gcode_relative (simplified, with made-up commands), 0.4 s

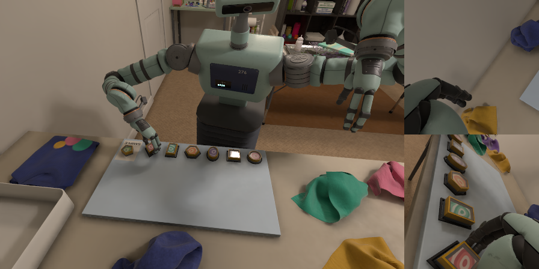R 465 -222 34, 0 0 -100, 42 91 0, 37, tips 13 13 104, 18 62 105, 3 63 105. L 479 291 306, 0 0 -100, -100 0 0, 81, tips 13 10 103, 18 -89 104, 3 -90 105. Base. Camera 925 90 560, -73 -20 -66, -28 96 2

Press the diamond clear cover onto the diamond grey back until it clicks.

T1 G91 G1 X-2.4 Y-5.0 Z30.6 A0.0 B0.0 C0.0 S56.6
T1 M100 (thumb) 0.0 -5.5 -0.2
T1 M100 (index) 0.0 7.8 0.0
T1 M100 (middle) 0.0 7.9 0.0
